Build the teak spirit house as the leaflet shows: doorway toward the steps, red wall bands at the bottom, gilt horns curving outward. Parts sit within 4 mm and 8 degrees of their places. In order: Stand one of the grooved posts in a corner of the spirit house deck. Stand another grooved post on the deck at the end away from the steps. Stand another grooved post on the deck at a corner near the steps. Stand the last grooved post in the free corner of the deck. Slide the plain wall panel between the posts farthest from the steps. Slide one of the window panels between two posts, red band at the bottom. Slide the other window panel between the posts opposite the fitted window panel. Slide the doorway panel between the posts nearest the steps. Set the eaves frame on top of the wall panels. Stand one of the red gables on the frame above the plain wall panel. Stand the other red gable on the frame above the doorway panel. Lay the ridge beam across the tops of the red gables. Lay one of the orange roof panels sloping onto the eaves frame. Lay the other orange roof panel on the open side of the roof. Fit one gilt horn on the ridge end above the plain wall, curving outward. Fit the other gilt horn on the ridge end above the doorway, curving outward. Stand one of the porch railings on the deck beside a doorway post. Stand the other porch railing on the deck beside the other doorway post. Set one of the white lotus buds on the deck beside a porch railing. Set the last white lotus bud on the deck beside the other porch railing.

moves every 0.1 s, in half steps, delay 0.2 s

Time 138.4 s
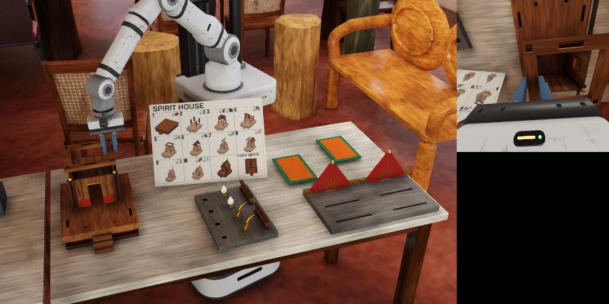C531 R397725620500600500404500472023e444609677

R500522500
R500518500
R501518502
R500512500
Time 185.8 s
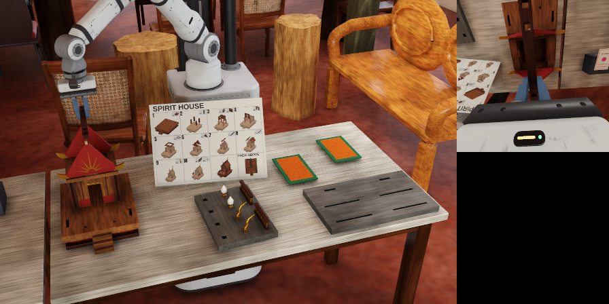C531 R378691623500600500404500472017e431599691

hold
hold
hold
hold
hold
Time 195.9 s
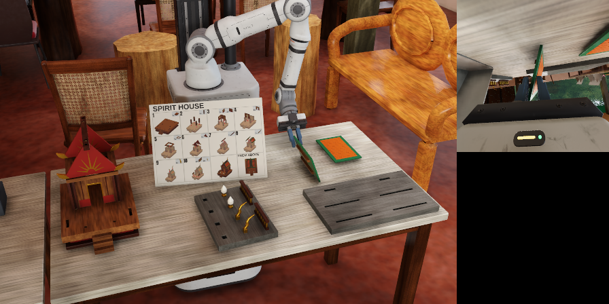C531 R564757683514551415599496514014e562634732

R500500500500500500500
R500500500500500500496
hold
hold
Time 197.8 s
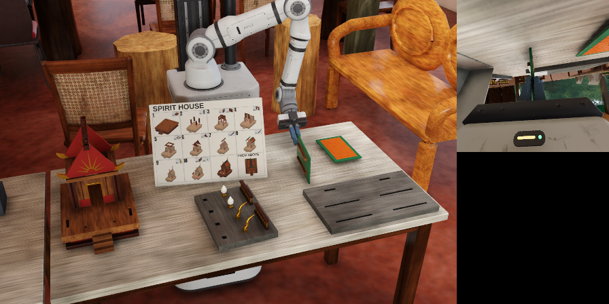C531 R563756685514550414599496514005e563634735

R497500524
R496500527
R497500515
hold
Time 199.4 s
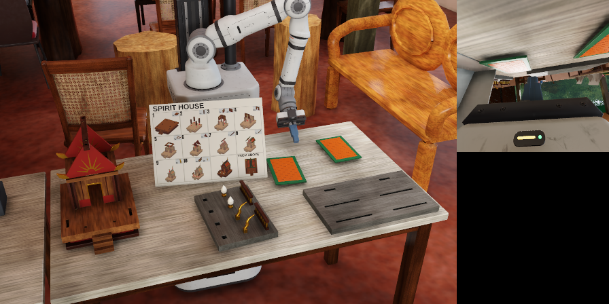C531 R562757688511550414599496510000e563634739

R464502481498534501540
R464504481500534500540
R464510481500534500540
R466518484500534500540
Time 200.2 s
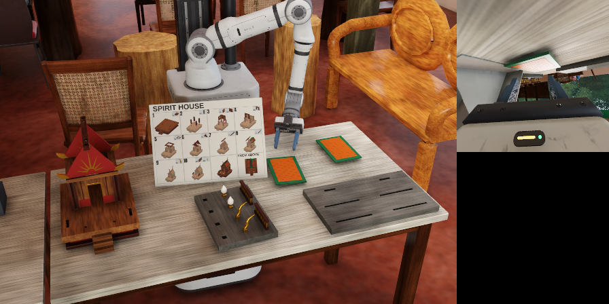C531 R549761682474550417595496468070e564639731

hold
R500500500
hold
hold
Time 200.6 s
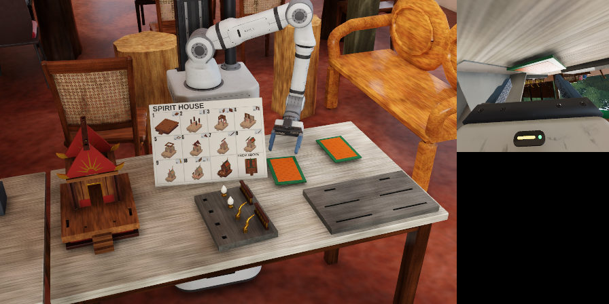C531 R548762681472550418594496465093e564640730

R498514501
R498526501501500502500
R500530500
R500526500
R501520502
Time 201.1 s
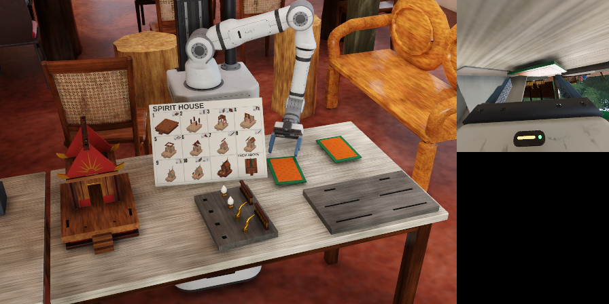C531 R548767681471550418594497465093e566644730

R503516501500498500500
R504512500500496500500
R503508496500492500500
R501504493500484500500
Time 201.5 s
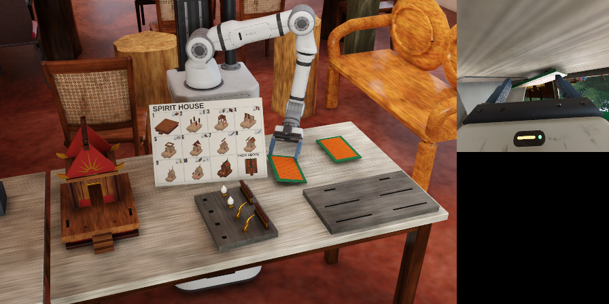C531 R549770681472550418594497466093e567648730

R496502488500474500500
R495502487503470501500
R495502487503470501500
R498502488501470502500
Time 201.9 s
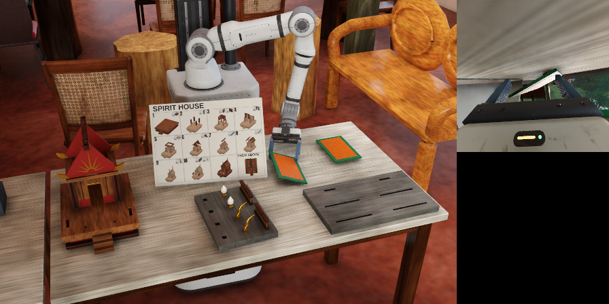C531 R549771679488550414599496484093e567648729

R499500489501474502496
R499496494501484502500
R502488499501494502485
R507482501
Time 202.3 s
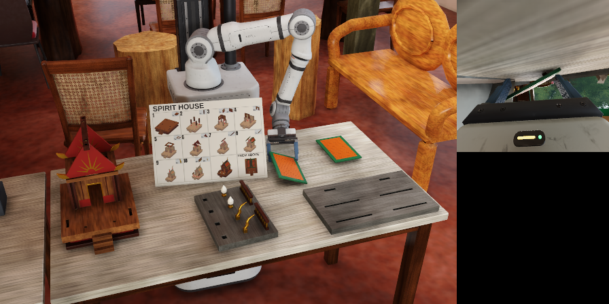C531 R549770677502550413600496499085e567649726

R511478503501500502485
R513478502
R514476504500500500483
R515478506
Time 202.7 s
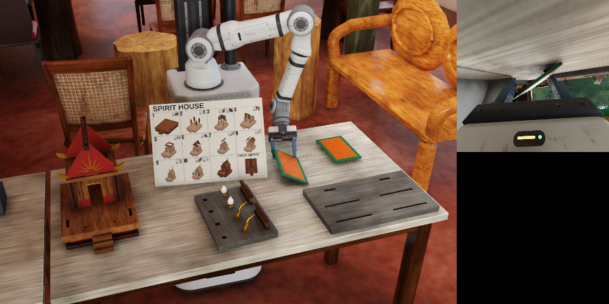C531 R551766678501550414600496500065e566645727

R516478505500500500482
R515478503
R515476503500500500482
R514478504
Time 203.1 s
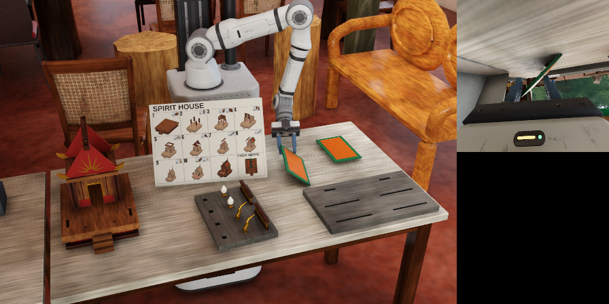C531 R554762679501550414600496499039e564639729

R514482504500500500484
R514486504
R512490505
R508494502
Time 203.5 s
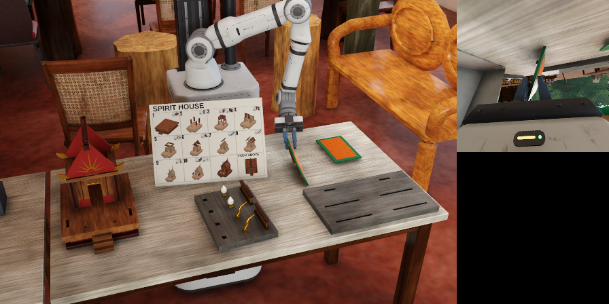C531 R557757680502550414600496500015e563635730

hold
hold
R500500500500500500494
hold
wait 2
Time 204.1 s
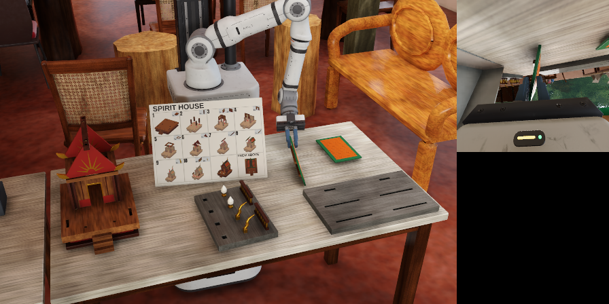C531 R558757680501550414600496499015e562634731

hold
R499500507
R500500516
hold
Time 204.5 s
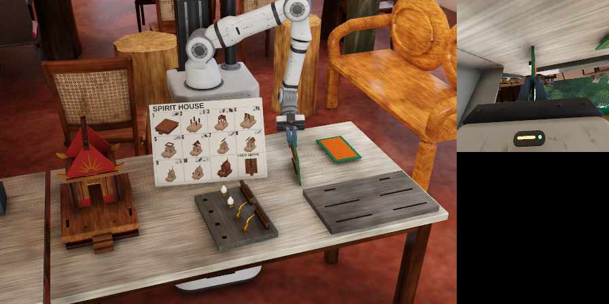C531 R558757680501550414600496500009e562634731

hold
hold
R500500500500500500491
hold
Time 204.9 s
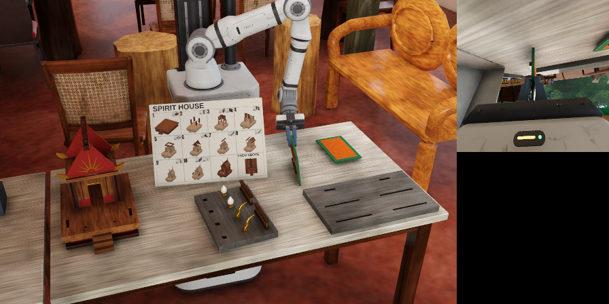C531 R558757682501550414600496500009e563634733

hold
hold
hold
hold
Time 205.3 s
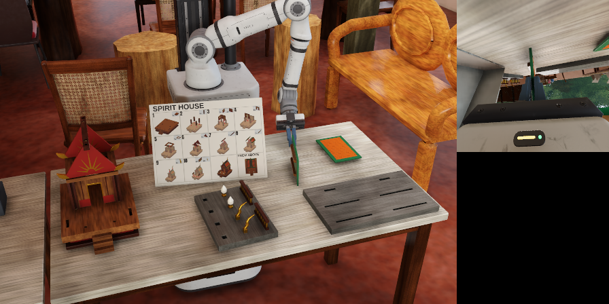C531 R558757682502550414600496500005e563634733

R500478500
R499456498
R498442488502502499500
R496438472505506497500
R492430452510508497500
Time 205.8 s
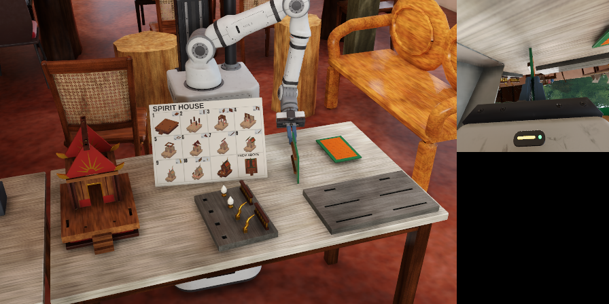C531 R558751682501551414600496500005e559626732

R484422436512510496500
R471422429514510497500
R461428428516510496500
R453434430516510496500
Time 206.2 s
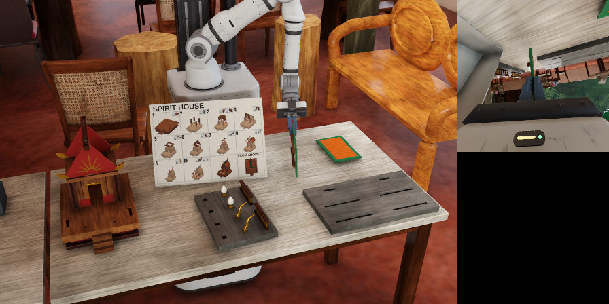C531 R554734669497559419600494492005e543607722

R444438430516508496500
R434444433517506498500
R426450438519504497500
R418458444520502498500
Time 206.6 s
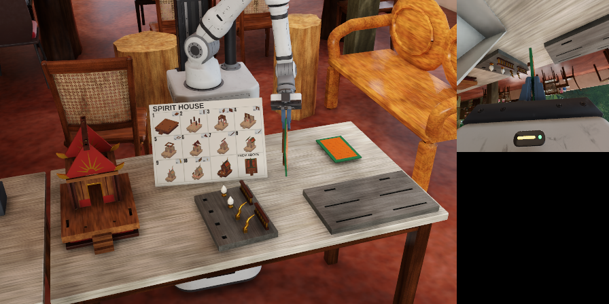C531 R545723656495568427599493486005e521593713

R413462449520500498500
R407468455519498497500
R402474462519496497500
R397480469517492498500
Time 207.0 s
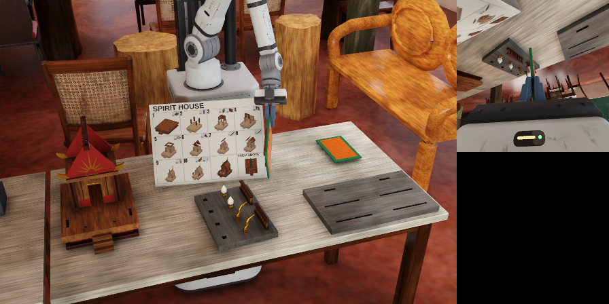C531 R525714644496580439599493485005e500584711

R396484476516492496500
R394488485515490494500
R392490490515488494500
R398494496512488493500
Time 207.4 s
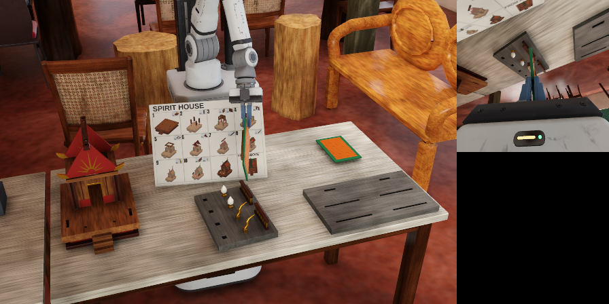C531 R503711638503587450599491490005e484580713

R406496499509490491500
R408496502505488488500
R400496504501486486500
R393494503499486485500
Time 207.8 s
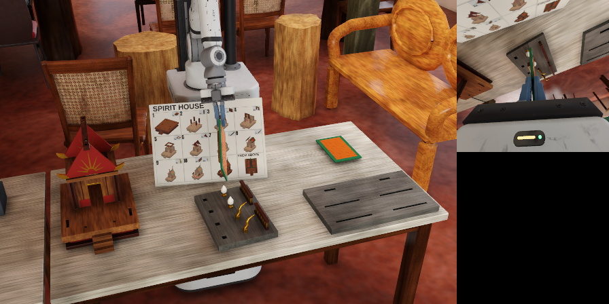C531 R485710638512590458599486497005e473579714

R392494502495488482500
R394494498490490481500
R393492496485494481500
R392490494483496482500
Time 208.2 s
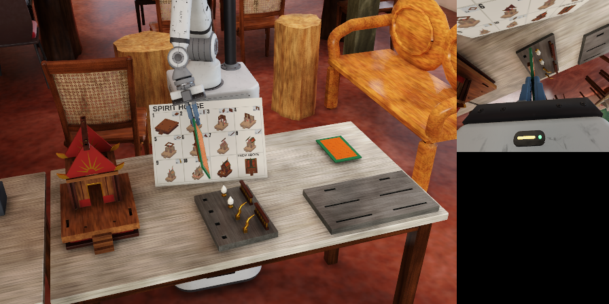C531 R463709639528586458596473507005e460580712

R391488493481498481500
R391488491480502479500
R391490491478504480500
R390492494477504483500
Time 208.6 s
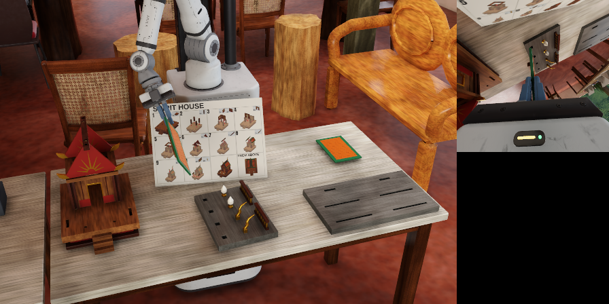C531 R440707638541575449591460514005e444584708

R391492495477506483500
R389494501477508483500
R388496504476508481500
R393498508479508482500
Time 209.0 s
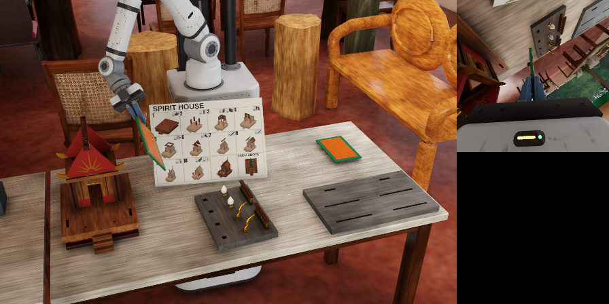C531 R417705637548560436585451518005e426593707

R397502510480508484500
R416506509483506486500
R438514504
R464514497496502497500
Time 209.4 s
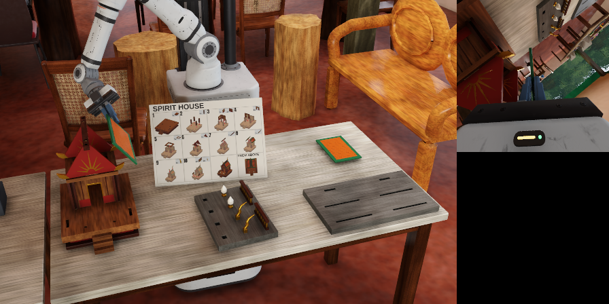C531 R395705639551543426580444522005e409604708

hold
hold
hold
hold
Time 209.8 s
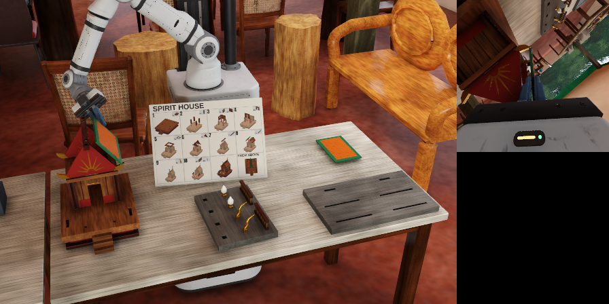C531 R388707639551540424579442522005e406607708

hold
hold
R492506498
R485512494500498500500
R481514494
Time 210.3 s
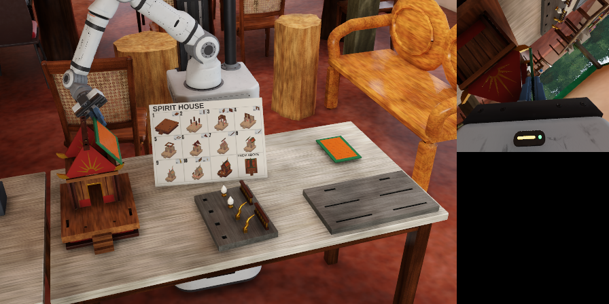C531 R387708638551540424579442522005e406607708

R484510495
R486510496
R489508497
hold
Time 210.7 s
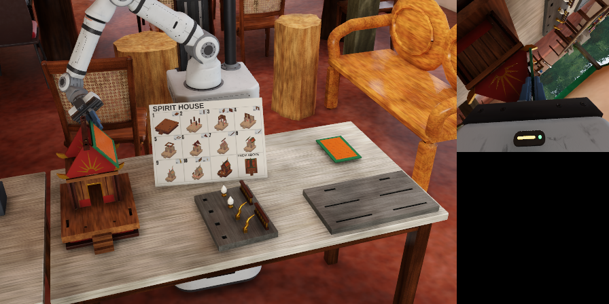C531 R384711637552541425578442523005e403611706

hold
hold
R500500500500500500512
hold
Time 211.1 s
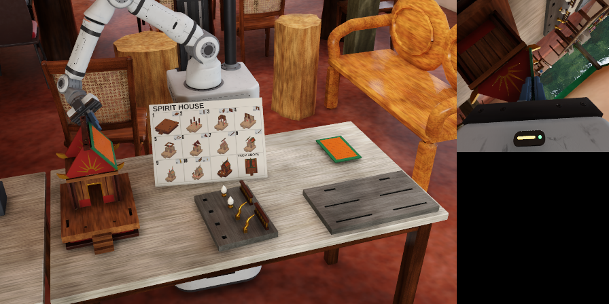C531 R384711637552541425579442523005e402611706

hold
hold
hold
hold
hold
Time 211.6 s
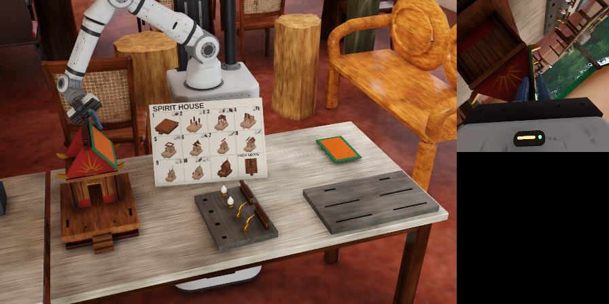C531 R384711637552541425579442523017e402611706

hold
R488490516
R477482533
R474476544
R484476543501498502500
R520476532505492504500
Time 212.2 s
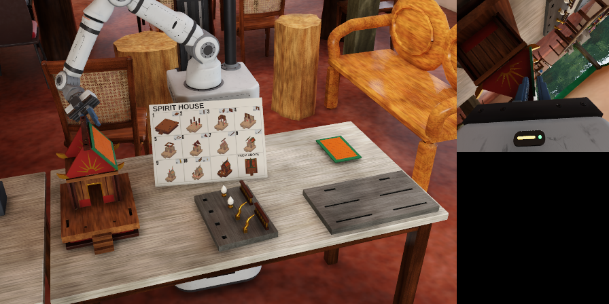C531 R380707644552541425579443523017e402610710

R558476523510486506500
R590474520513482507500
R607472522515478510500
R612476522516476512500
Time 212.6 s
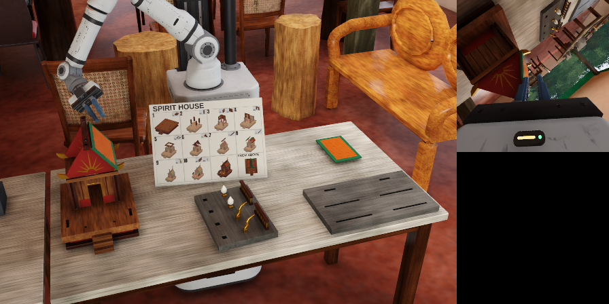C531 R390703648556547432579444526017e409602713

R615480520516476512500
R616484517516476512500
R615486515516476512500
R616492512516478512500
